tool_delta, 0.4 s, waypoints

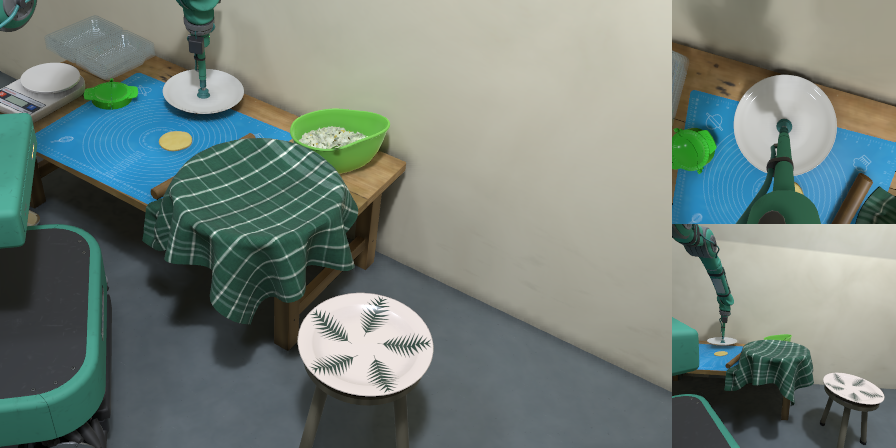R -271 1110 1784, -2 98 18, 99 5 -14, 0. Camera 1457, 3 65 76, 100 -5 0

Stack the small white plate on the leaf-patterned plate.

R459540356508524510500
